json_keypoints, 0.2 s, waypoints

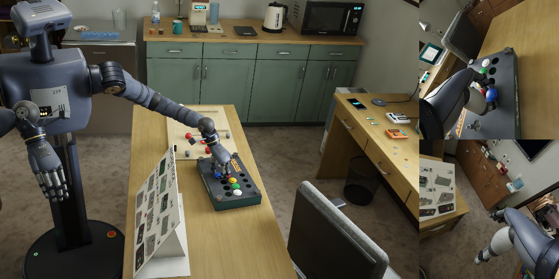R 499 -34 352, 0 0 -100, 97 26 0, 96, tips 15 -12 123, 21 106 124, 4 106 125, -13 107 122, -28 104 102. L 305 613 68, 0 0 -100, -92 -39 0, 27, tips 14 -24 124, 24 -66 125, 6 -66 125, -10 -42 56, -22 -42 51. Base. Camera 1470 -32 1130, -74 38 -55, 41 91 7
{"right": {"points": [499.0, -34.3, 472.3, 443.5, -49.3, 352.1, 555.5, -19.2, 352.6], "thumb": [14.9, -12.1, 123.1], "index": [21.1, 105.7, 124.2], "middle": [4.0, 106.3, 125.3], "ring": [-12.5, 106.7, 121.6], "little": [-28.1, 104.4, 102.2]}, "left": {"points": [304.6, 612.7, 187.6, 283.2, 603.7, 67.6, 326.6, 622.2, 67.7], "thumb": [14.4, -23.9, 124.3], "index": [24.2, -66.1, 125.5], "middle": [5.6, -66.0, 125.4], "ring": [-10.5, -42.1, 56.2], "little": [-21.9, -41.6, 50.7]}, "base": [0.0, 0.0, 0.000]}

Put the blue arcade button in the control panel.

{"right": {"points": [499.3, -34.1, 472.2, 443.7, -49.1, 352.0, 555.7, -19.0, 352.4], "thumb": [14.9, -12.0, 123.1]}, "left": {"points": [304.7, 612.9, 188.4, 283.8, 604.1, 68.4, 326.1, 622.1, 68.5], "thumb": [14.4, -22.3, 124.3], "index": [24.2, -66.6, 125.5], "ring": [-10.7, -42.3, 56.0], "little": [-21.2, -40.8, 51.3]}, "base": [-0.1, 0.0, 0.000]}
